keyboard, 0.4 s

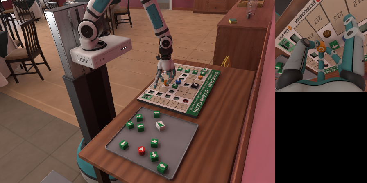R 123 617 1028, 0 100 -1, 85 0 -52, 23, tips 0 -19 146, 89 -29 145, 12 16 146, -12 16 146, -90 -29 145. Base. Camera 689, -5 55 83, 100 9 0

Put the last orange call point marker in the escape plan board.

> d7 f9 w28 x15
